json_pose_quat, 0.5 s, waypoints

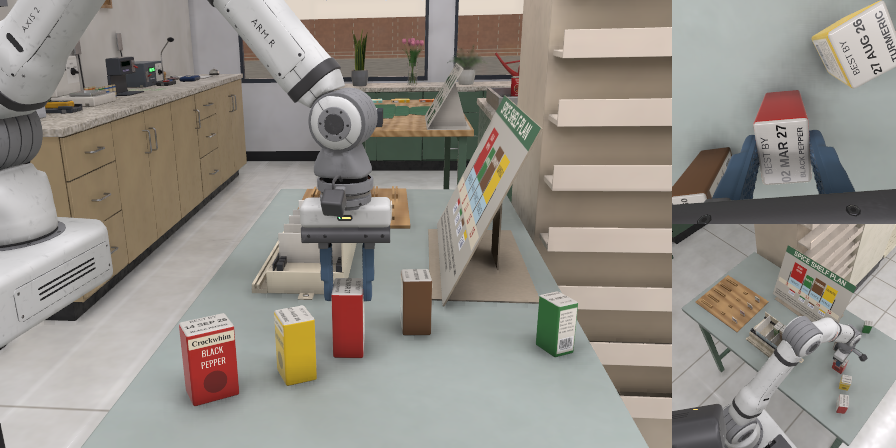R 37 -547 86, 0 -1 -100, -18 98 -1, 39. Base. Camera -710 -741 418, 92 26 -30, 26 -97 -2
{"arm": {"position": [0.037, -0.547, 0.086], "rotation": [0.002, -0.092, 0.996, -0.003], "gripper": 0.039}, "base": [0.000, 0.000, 0.000]}

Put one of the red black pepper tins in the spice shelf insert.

{"arm": {"position": [0.054, -0.542, 0.153], "gripper": 0.029}}
